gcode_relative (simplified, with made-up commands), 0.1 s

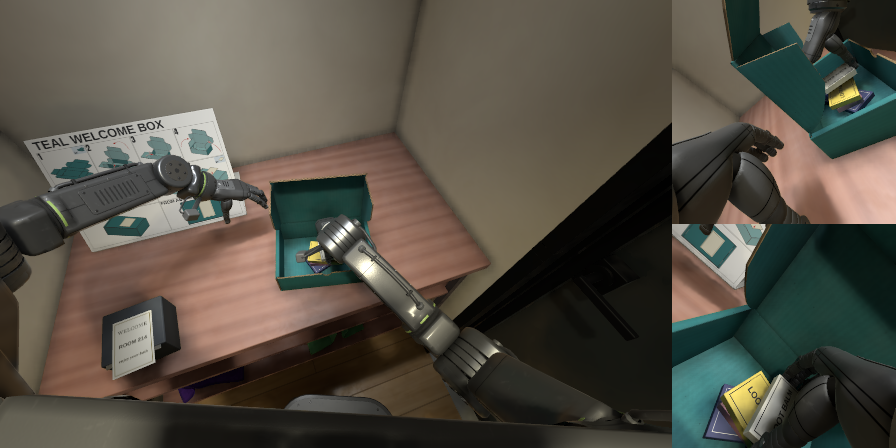R 497 52 892, 1 0 -100, 96 30 1, 64, tips 13 -4 105, 17 73 105, 3 73 106, -11 73 103, -23 70 92. L 558 255 935, 4 -7 -100, -50 86 -8, 81, tips 13 10 103, 18 -89 104, 3 -90 105, -11 -90 102, -24 -88 86. Base. Head 3 54. Camera 128 6 1507, 58 3 -82, 5 -100 0

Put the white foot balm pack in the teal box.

T1 G91 G1 X-0.3 Y0.0 Z-2.5 A0.0 B0.0 C0.0 S49.2
T1 M100 (thumb) 0.0 -1.3 -0.3
T1 M100 (ring) -0.3 1.3 0.0
